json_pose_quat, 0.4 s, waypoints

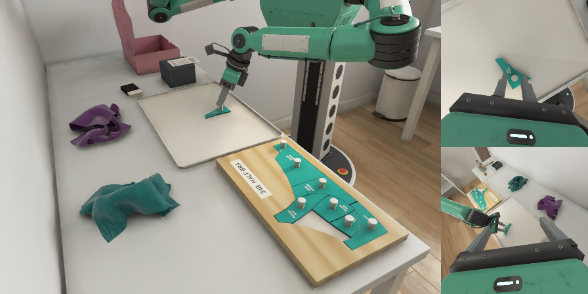R 501 -208 382, 60 49 -64, 59 -81 -7, 110. L 528 -21 49, 18 -34 -92, -87 -48 1, 30. Base. Camera 1219 616 501, -60 -57 -56, -67 74 -3
{"right": {"position": [0.501, -0.208, 0.382], "rotation": [0.161, -0.865, -0.266, -0.394], "gripper": 0.110}, "left": {"position": [0.528, -0.021, 0.049], "rotation": [0.102, 0.845, -0.497, 0.168], "gripper": 0.030}, "base": [0.000, 0.000, 0.000]}

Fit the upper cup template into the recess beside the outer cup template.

{"left": {"position": [0.528, -0.023, 0.034], "rotation": [0.101, 0.844, -0.497, 0.172], "gripper": 0.027}}
